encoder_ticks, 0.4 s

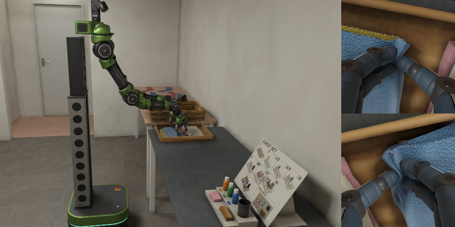R joints -14 23 58 -17 -44 -152, 652 -104 844, -1 0 -100, -100 9 1, 1, tips 0 -8 146, 12 10 147, -12 9 147. L joints -16 21 62 -19 -46 -151, 638 95 846, 0 1 -100, 100 9 0, 0, tips 0 8 146, 12 -9 147, -12 -9 147. Torso joints 748. Base. Camera 181 -2211 1632, 17 95 -28, 98 -17 3
1891,2313,2702,1850,1548,316,1,0,-8,146,12,10,147,-12,9,147,1871,2285,2748,1828,1528,334,0,0,8,146,12,-9,147,-12,-9,147,748,0,0,2048

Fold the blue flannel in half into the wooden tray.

1891,2313,2703,1849,1548,315,40,0,-29,145,12,28,147,-12,27,146,1871,2285,2748,1828,1527,334,40,0,29,146,12,-27,147,-12,-27,147,748,0,0,2048
